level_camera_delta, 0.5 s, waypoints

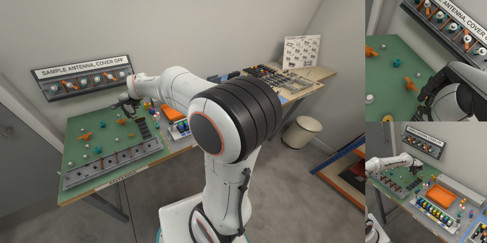R -282 512 551, -6 100 5, -67 -8 73, 7, tips 21 52 176, 34 80 178, 9 81 178, -14 57 94, -30 56 85. Base. Camera 611, 0 71 70, 100 0 0

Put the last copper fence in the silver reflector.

R515539550502528500499t500500500i500500500m500500500r500500500l499500500 B500500500
